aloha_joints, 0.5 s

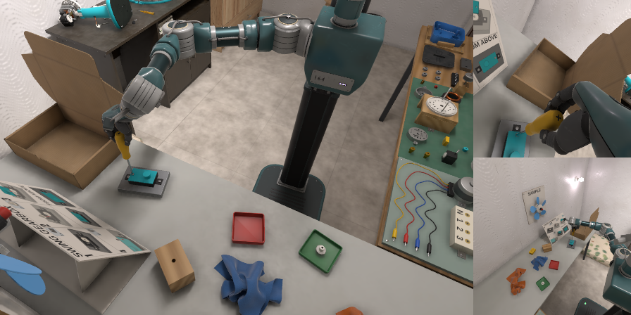R joints 84 65 -79 82 -130 107 -73, 539 -507 993, 2 -2 -100, -13 -99 1, 19, tips 16 27 124, 24 63 125, 5 60 125, -10 43 55, -22 41 50. Torso joints 672. Base. Camera 1000 -4 1645, -62 -20 -76, -36 93 5
[1.464, 1.142, -1.372, 1.434, -2.271, 1.875, -1.281, 0.20, 0.016, 0.027, 0.124, 0.024, 0.063, 0.125, 0.005, 0.060, 0.125, -0.010, 0.043, 0.055, -0.022, 0.041, 0.050, 0.672, 0.000, 0.000, 0.000]

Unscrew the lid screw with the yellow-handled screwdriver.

[1.402, 1.433, -1.346, 1.617, -2.072, 1.168, -2.252, 0.04, 0.018, 0.047, 0.118, 0.021, 0.048, 0.120, 0.005, 0.056, 0.124, -0.010, 0.042, 0.056, -0.022, 0.041, 0.050, 0.671, 0.000, 0.000, 0.000]
